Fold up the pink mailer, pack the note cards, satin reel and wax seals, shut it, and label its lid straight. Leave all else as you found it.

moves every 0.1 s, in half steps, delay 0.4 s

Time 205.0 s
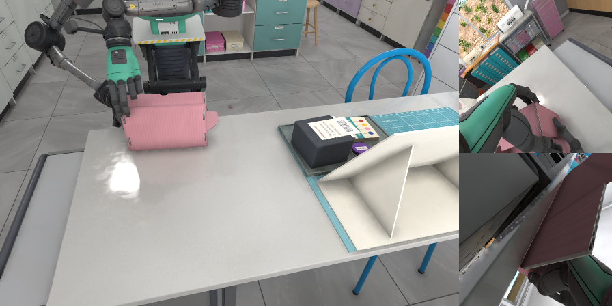C541 R433617417510490401600500510003t515537623i522555625m506555625r490543556l478541551e341593512 L434598415500600500475499597063t515494624i524417625m506415625r490460565l479461559e500551487

Lr500500497
Lt504450485i497526495r500499497l500500498
hold
Lt504451486i497525495m500525493r500499498l500500498
Lt503452487m500524494r500499498l500499498
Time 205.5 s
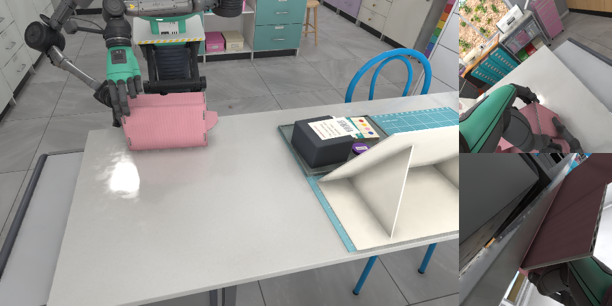C541 R433617417510490401600500510003t515537623i522555625m506555625r490543556l478541551e341593512 L434598415500600501475499597061t515492625i524418625m506416625r490460561l479460555e500551487

Rt505535481i497481491m499479487 Lt503454488i498524496m500523494
R499498503t503528486i498484493m499483490r500501499 Lt503455489i498523496r499499499
R499498503503502501500t502521491i499488495m499486492 Lt502456489i498522496m499522495r499499499l500499499
R499498505507502500500t501517494i498491497m500488494 Lt502457490
R497498506512502500500t500514495i497493497m500490495 Lr500499499
R495498508515504502500t500513496i498493498m501491496
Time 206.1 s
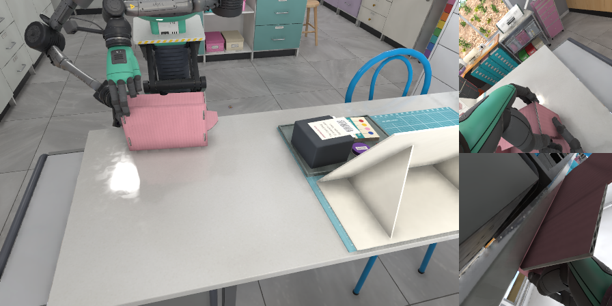C541 R433617417510490401600500510003t515537623i523555625m506555625r490543556l478541551e341593512 L434598415500600501475499597061t516492625i524418625m507416625r490459557l479459551e500551487

R495498508520504502500t500511496
R500498507524502502500t500509497i499493498m500491496
R501498506527500503500 Lt503457490i499520497m500520495
R499502505t500508498i498494498
R498504504508500502500m500493496 Lt503458490
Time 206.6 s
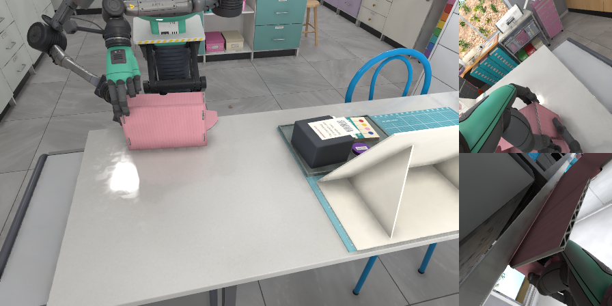C541 R433617418508499400600500508005t515536623i524556626m506556626r490544556l478542551e341595514 L434598416499600501476499597061t515493625i524419625m506416625r490457556l478458551e500551487

Rt501509497
Ri499495498 Lt503455489i497521496m499521495
R498502501 L503500498t503453488
R500502496t502508498 L504500502
R500502488m499493497 L502500508
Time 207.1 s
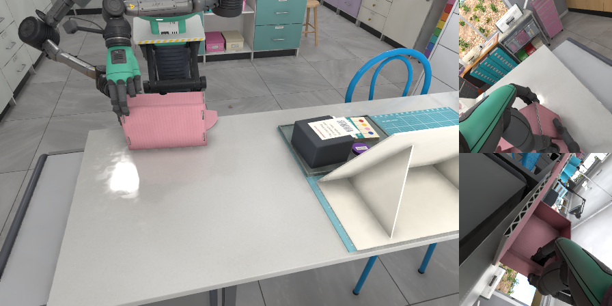C541 R433617419507513401600500507005t514535624i524555626m507555625r490544556l478542551e338590511 L434598416499600501476499597061t515493624i525419625m507416625r490457556l478458551e500551487

R500502484 L501498513t503454488i498522496
R498502480 L500500516t503457489
R498502480 L500500519t502459490m498524494
R496502481t503510497i499497499m499495498 L498500520t501462491i497526496
L496502516
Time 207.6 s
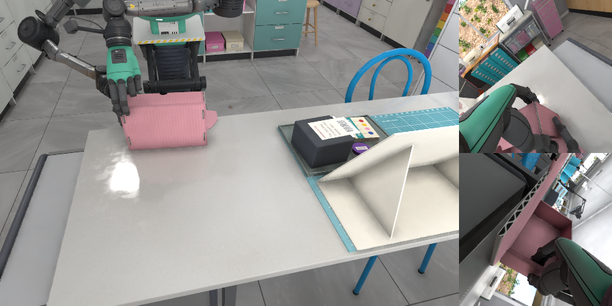C541 R433617418508514401600500508005t514534624i524554625m507554624r490544555l478542550e338589510 L434598417500600500475500597061t516491624i524416625m507414625r490457556l478458551e501551487

Rt502510497i499495498m500496498 Li497529495m499527493
hold
hold
R494500490496500498500t504521492i498490496m499491496r500499503l500500502 L496504500t500480497i499515499m500514498
R491502496492502498500t506535483i496483492m498484492 L497504490t500499500i501500500m500500501
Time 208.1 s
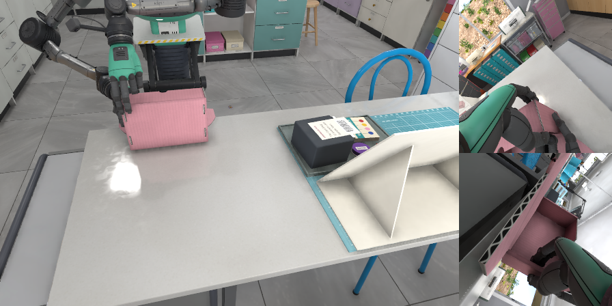C541 R434617417508513401600500508005t514534624i524554625m506554624r490544554l478542550e339590509 L435598418500600498475502597060t517487624i524414625m506413625r490457556l478458551e503551487

R492502502490502499500t507541476i495479489m498480488l500500501 L499504487t500500499i500498500m500498500
R494502506491500501500 L502502487t500500499i500497500m500498500
R497500506493500500500t507541476i494478489m497478487r499500499 Lt500499500i500497500m500497500
R500498507 Lt501499500i500497500m500497500
Rt507540477m498477486l501500499 Lt501506500i500492500m500492500r500500503l500501503
Rt504532485i495483492m498483490l500500499 Lt500511500i499490500m500489500r500501503
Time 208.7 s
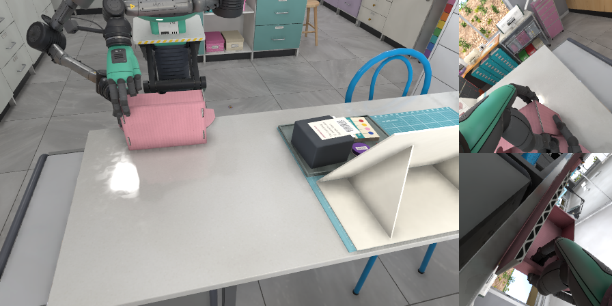C541 R433617417507507401600500507003t514536623i524554625m507554625r490543557l478541552e341594514 L434598416500600500476500597065t516492624i525413625m506412626r490457556l478458551e501551487

Rt501512496i498494498m499494497l500501500 Lt500510500m500492500r500502507l501502506
Rt499500500i498501500m499501500l500500501 Lt499505500i499498500m500498500r500501504l500501503
Rt498500499i496503500m499502500 Lt499498500i500502500m500502499r500501503
Rt500499500i499502500m500502500 Li500504500m500504500r500500502l500500502
Ri499503500m500502500 Lm500504500
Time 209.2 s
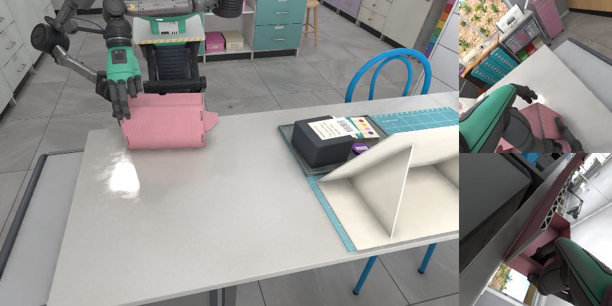C541 R432617418508505400600500508003t516534624i528552625m507553625r489542556l478542551e342597517 L435598416500600501475499597089t516504624i524401625m506400626r490459559l478460554e501551487

Rt500496500i499507500m500507500r500500502l500499501 Lr500500502
Rt500490500i500512500m500512500r500500504l500500503 Lt500499501m500501500r500500502l501500502
Ri500511500m500511500r500499503l501498505 Lr500500502
Rt501495500r501498506l501500503
Rl502498503
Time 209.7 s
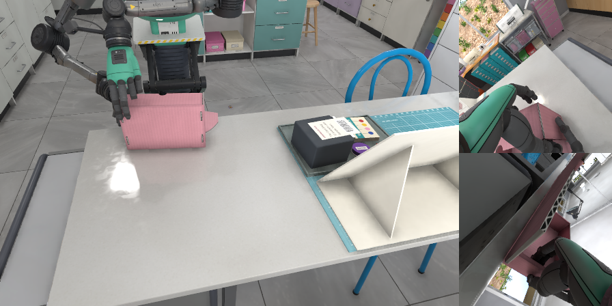C541 R432617418507505400600500507011t514532624i524558625m506558625r489543556l477541552e342597517 L434598416500600501475499597083t515502624i524405625m506405625r490459564l478460558e501551487

Rr500501503l501499503
Rr500500502
Rr500500502l500500502
hold
Rr500499502
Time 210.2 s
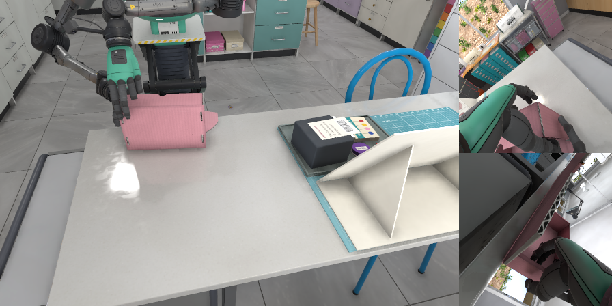C541 R432617418507505400600500507030t515524624i524569625m506569625r490540563l479539557e342597517 L434598416500600501475499597082t515502625i524405625m506405625r490459566l479460559e501551487

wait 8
L502498499
hold
hold
hold
R498494529 L506468503499508498500
R497486558503500501500t500502501i500497500m500497500 L516440504499518498500i500503500m500503500
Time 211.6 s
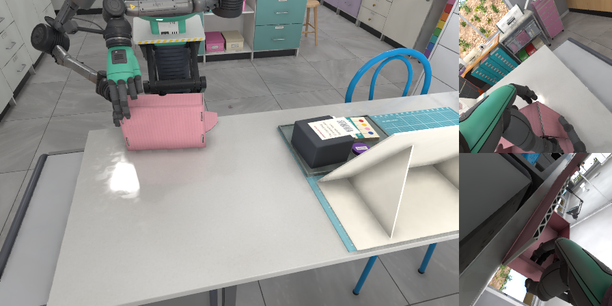C541 R432617418507505400600500507030t515524624i524569625m506569625r490540566l479539560e342597517 L435598415500600501475499597082t515502625i524405625m506405625r490459566l479460559e501551487

R497480565509500499500t500504501i500495500m500495500 L536436509499538498500t500497500i500505500m500505500e567472507
R499478554518502499500t500504500i500495500m500495500 L554454517500560496500i500505500e596482517
R505478536530504499500t500506500i500495500m500494500 L572472520499582494500i500505500m500505500e618496530
R505478525538504501500t500506500i500495500m500494500 L580482522496594493500t500498499i500505500m500505500e617506540
R507480519542504501500i500495500m500494500 L581488527491594489500t500498499i500505500m500505500
R508480518544504500500t500505500i500495500m500494500 L576490530481586483500t500497500i500505500m500505500
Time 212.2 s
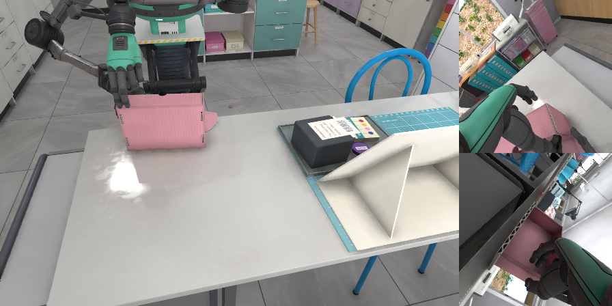C541 R432614429508509401600499507024t515526625i524566625m506566626r490540566l479539560e334589518 L440588417502600499495501600077t515500625i524409625m506408625r490459566l479460559e513547488

R514488515543504498500t500505500i500495500m500494500 L566502537462572476500t500495500i500505500m500505500
R521494511543506498500t500505500i500495500m500494500 L559510544443558471500t500494500i500505500m500505500
R529500506544508495500t500505500i500494500m500495500 L554520552430548467500i500505500m500505500
R533504504544508495500t500506500i500494500 L553522554421542468500t500495500i500505500m500505500
R536508502541510494500t500506500 L559528560422542470500t500495500i500505500m500505500
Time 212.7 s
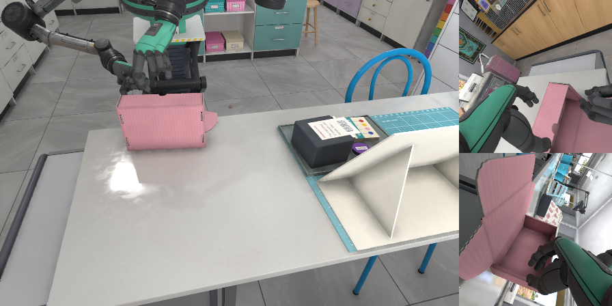C541 R433610434503539408600497502010t515533625i524559626m506558626r490540566l479539560e330577508 L458584422509599488562504578067t515497624i524415625m506415625r490459566l479460559e536548498

R535508500541510494500t501512496i498494498m500494497r500501499l500500499 L568530567427542471500t500495500i500505500m500505500
R535508500541510494500t502520491i497490495m499490494r500500497l500500498 L576532573444542480500t500495500i500505500m500505500
R535508500541510494500l501500497 L580536576464540491500t500495500i500505500m500505500
R534512498538510494500t502519492i497490496m499491495r500500497l501501497 L569544578486542504500t500495500i500505500m500505500
R534516498535508493500t501513495i498493497m499494497r500500497e538508470 L551552579500546512500t500495500i500505500m500505500
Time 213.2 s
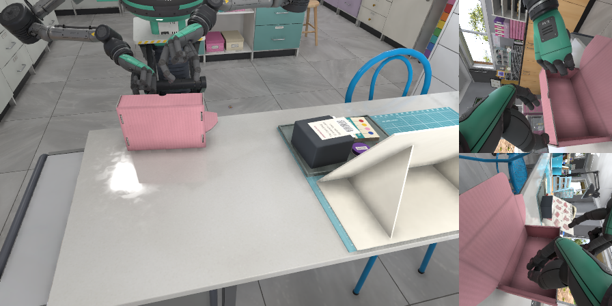C541 R441612436499572431599493491000t515541625i524551626m506551626r490540566l479539560e339578496 L475588434514561422594516530050t515488624i524424625m506423625r490459566l479460559e563558530

R534522498533508492500t500504498i500498499m499499499r500500497l501501498 L527562577508552514500t500496500i500505500m500505500
R532526499530508492500t500501499i500499499m499500500r500500497l500500498 L505576579508562509500t500496500i500505500m500505500
R525522499522508494500i500499500r500500497l500500498 L489582576502574499500t500496500i500505500m500505500
R518516499516506495500r500501499l500501499 L486582574496584489500t500495500i500505500m500505500
R509510499r499502500 L484578567491592480500t500495500i500505500m500505500
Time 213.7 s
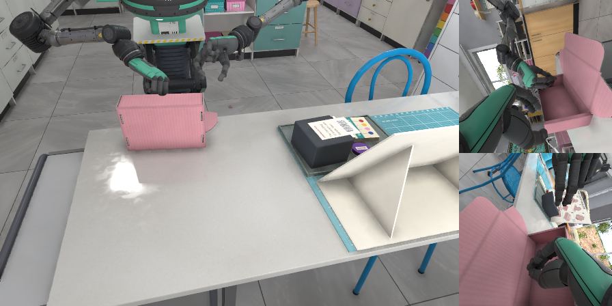C541 R450616437499592460598493480000t515544624i524550625m506549625r490540562l479540556e349581488 L490597455481542411597519488035t515481624i524432625m506431625r490459566l479460559e570551557

Rl500500501 L484570556490588476500t500495500i500505500m500505500
Ri499498499 L491544531494558482500t500495500i500505500m500506500
L496516509t500495500i500505500m500506500
L500502500t500495500i500505500m500506500
R501498502t500503499 Lt500495500i500506500m500506500
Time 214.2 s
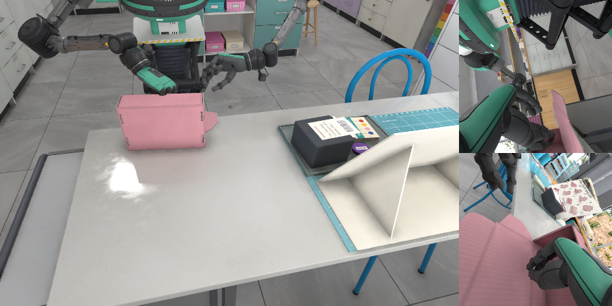C541 R455621437501597474596492474000t515542623i524551626m506550625r490541560l479541554e354583486 L485617476430543444566510425021t515475624i524439625m506439626r490459566l479460559e568555544

L501500497502500499500t500495500i500505500
L499500498t499495500
R499516498t500504499i499497499m500498499r500500501 L496524498t499495500
R497544499 L491566496t500495500
R497558499 L481584488t500495500
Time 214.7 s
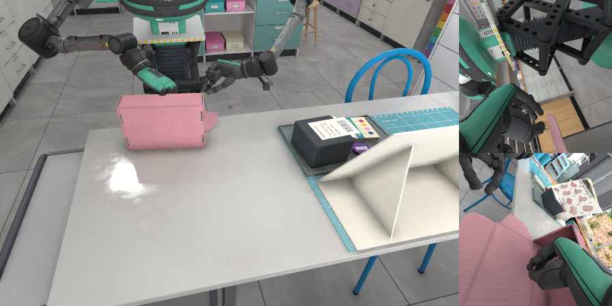C541 R455621437501597474596492474000t515542623i524551625m506550625r490542560l478540555e354583486 L484621479423546456552505415007t516468624i524446626m506447626r490459566l479460559e567556541

R499550498 L469570479t500495500
R500532500 L462538476t501489496i499505498m500505497r500500499
R496534500501502502500t501504499i500501501 L461508477t503477490i497512495m499511494r500500497l500500498
R495534499t502512496i499498499m500495498 L470484481t503474487i496514494m498513492
Rt505529487i497490495m499488493 L483468487t502479490i496511495m498510494r500500497l501500497
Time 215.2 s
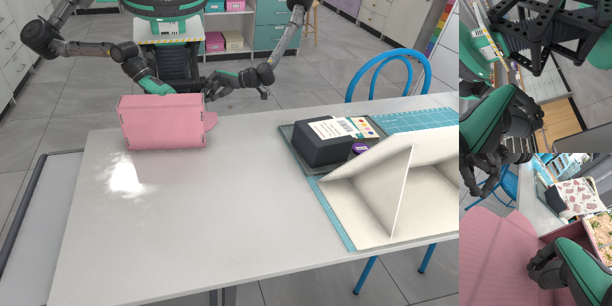C541 R455628437501597474596492474000t515543624i524550625m506550625r490542561l478540555e354586488 L482632478423547456552506415000t515461625i524449626m506449626r490459566l479460559e564561535

Rt508542474i495483490m498481487r500500498l500500499 L494456490501500497500t501489495i498505497m498505497r500500497
R492534498502500503500t508543472i495482489m498481486r500501497l500501498 L499450487t501498498i499501499m498501499l501499498
R492534498t507538478i496485492m497483489 L498448478502504496500t501502500i501501500m501499501r500500497l500500498
Rt508539475i495484491m498481488r500501498l500501498 L501450469503508494500t502486494i498508497m500507497l500500498
Rt507536478i496486492m498483489r500501498 L502456460506510490500t503471485i494519492m499516491r500499498l500500498
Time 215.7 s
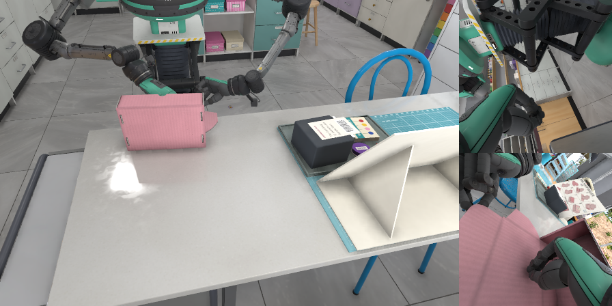C541 R456629437503596473596490474000t513542624i522546624m506549625r490542561l478540555e354586488 L474634473423547456552506415000t516456623i524451625m507451625r490459563l479460557e560564529

Rt505529484i497489494m499486491r500500499 L501466451508512486500t504462475i491524487m498521486r500499498
Rt505528485i497489495l501500500 L501480443510512485500i491524487l500499498
Rt506531482i497488493m499484490 L502494441508510486500r499499498e463484441
Rt508535479i498485492m499482488 L503510442506508487500t506467477
Rt507527485i499490495m499487492r500501498l500501498 L503522447506504487500l500499499
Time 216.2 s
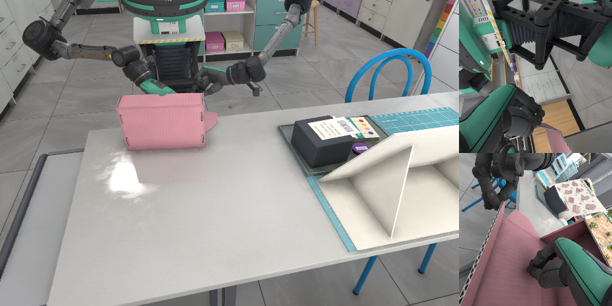C541 R456629437504596473596489474000t514546623i523545623m506549625r490543557l478542552e354586488 L474622468424552461549505413000t516453622i525449626m505452624r490459559l479460554e561558526

Rt506523487i499492496m499488493 L504532456506502490500t505470481i492520490m498517489r500499499
Rt505513493i501497499m498493496r500501498 L503534466t504474485i493518491m498514491
Rt503505497i501502501m496497499r500501498l500501498 L505530476t503479489i494516493m499512493r500499500
Rt502500498i501504502m497499500r500501498 L509518488499498498500t501492497i496507497m500503498r500499498l500499499
Rt502497500i502506503m500501501r499500500l500499500 L516502504t499499499i498503499m500500499l500499498
